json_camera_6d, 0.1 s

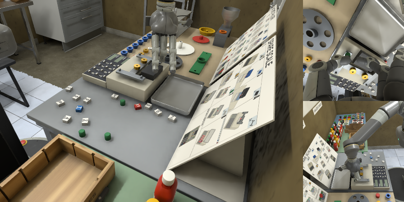R 35 -169 796, -6 80 59, 6 60 -80, 14, tips 0 -19 157, 30 123 159, 0 18 160, -30 124 157. Camera 470, 7 -77 -63
{"arm": {"position": [0.035, -0.169, 0.796], "rotation": [0.996, 0.016, 0.087, 0.060, 0.595, -0.801], "gripper": 0.014, "thumb": [0.000, -0.019, 0.157], "index": [0.030, 0.123, 0.159], "middle": [0.000, 0.018, 0.160], "ring": [-0.030, 0.124, 0.157]}}

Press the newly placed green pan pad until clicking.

{"arm": {"position": [0.033, -0.158, 0.804], "rotation": [0.996, 0.017, 0.088, 0.062, 0.586, -0.808], "gripper": 0.016, "thumb": [0.000, -0.020, 0.158], "index": [0.030, 0.126, 0.156], "middle": [0.000, 0.018, 0.160], "ring": [-0.030, 0.125, 0.157]}}
